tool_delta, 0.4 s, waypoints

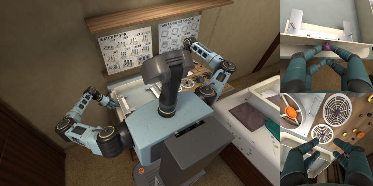R 302 649 861, -10 98 -15, 83 0 -56, 33, tips 19 -24 131, 19 24 131, -19 24 131, -19 -24 131. L -234 788 633, 64 77 5, 39 -27 -88, 19, tips 18 18 131, 19 -17 131, -19 -6 128, -19 7 128. Base. Camera 828, -4 72 70, 100 6 0

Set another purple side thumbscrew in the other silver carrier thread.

R500499500500500500501t500499500i500500500m500500500r500501500 L501495499565501548484t500489497i499517494m500504498r500497499 B500500500
